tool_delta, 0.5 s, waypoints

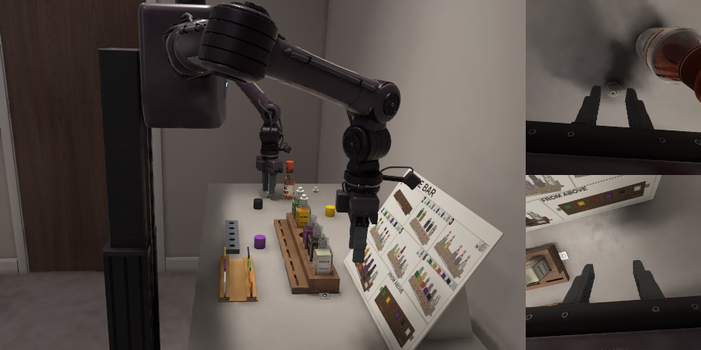R 188 374 813, 0 100 0, -7 0 -100, 50. L 36 527 1656, 0 100 0, 57 0 -82, 32. Base. Camera 1432, 1 27 96, 100 -3 0

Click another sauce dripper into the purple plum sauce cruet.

R499500500500500500500 L499499509500500502468 B500500500
